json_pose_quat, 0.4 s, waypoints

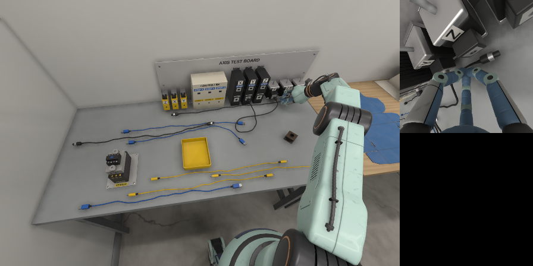R 679 -367 888, 54 26 -80, -73 -33 -60, 0, tips 0 -7 147, 6 4 148, -7 4 147. Base. Head -8 54. Camera 43 200 1542, 58 -8 -81, -14 -99 0
{"arm": {"position": [0.679, -0.367, 0.888], "rotation": [0.268, -0.798, 0.515, -0.162], "gripper": 0.000, "thumb": [0.000, -0.007, 0.147], "index": [0.006, 0.004, 0.148], "middle": [-0.007, 0.004, 0.147]}, "base": [0.000, 0.000, 0.000], "head": [-0.140, 0.940]}

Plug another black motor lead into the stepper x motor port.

{"arm": {"position": [0.696, -0.362, 0.877], "rotation": [0.281, -0.775, 0.535, -0.185], "thumb": [0.000, -0.002, 0.145], "index": [0.000, 0.001, 0.144], "middle": [-0.002, 0.001, 0.144]}}
